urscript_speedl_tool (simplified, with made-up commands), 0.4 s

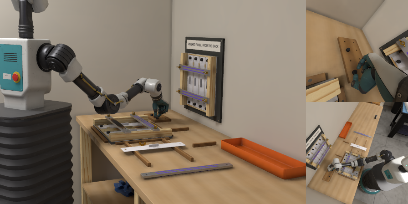R 33 488 2179, 0 100 0, 40 0 92, 8, tips 18 30 106, 18 63 108, 7 44 68, -10 42 58, -22 41 53. Base. Camera 509, 0 18 98, 100 -1 0

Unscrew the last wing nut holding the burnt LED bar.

speedl(in_tool([-0.024, 0.021, -0.116, -0.46, 0.11, 0.12]), a=5)
rq_move(234)
set_thumb([0.000, 0.000, 0.000])
set_index([0.000, 0.000, 0.000])
set_middle([0.000, 0.001, 0.007])
set_ring([0.000, -0.006, 0.008])
set_little([0.001, -0.002, 0.009])
set_base([0.000, 0.000, 0.000])
